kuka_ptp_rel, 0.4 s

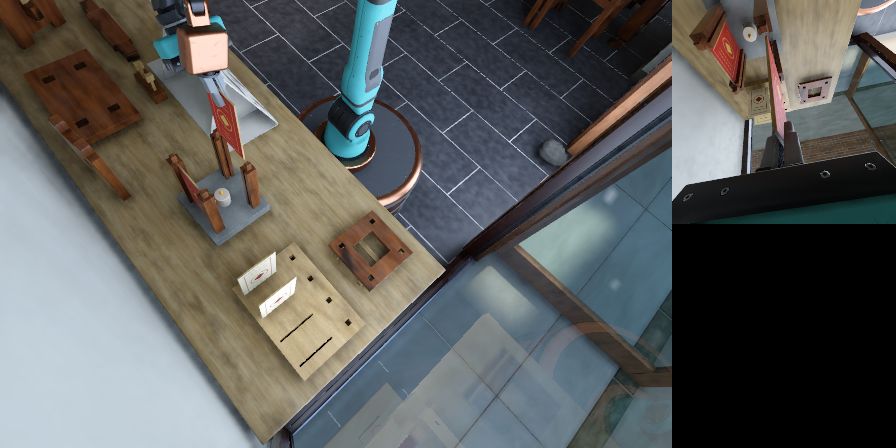R joints -19 -3 85 36 98 -88, 528 302 373, -23 54 -81, -92 -39 0, 3. Camera 561 812 919, -25 -35 -90, -93 34 12

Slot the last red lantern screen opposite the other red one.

PTP_REL {A1 -0.06, A2 -0.25, A3 1.16, A4 -0.07, A5 -0.77, A6 -0.48}
GRIP(0.2)
